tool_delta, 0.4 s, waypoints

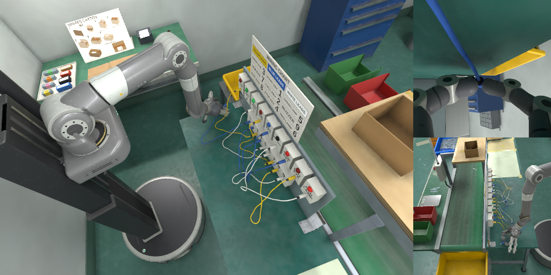R -27 1001 876, 48 66 57, -69 -11 71, 5, tips 0 -18 159, 30 118 163, 0 10 161, -30 117 163. Base. Camera 1781, -11 83 54, 99 13 0

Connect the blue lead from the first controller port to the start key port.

R494519474500500500495t500515491i500487509m500478486r500487509 B500500500
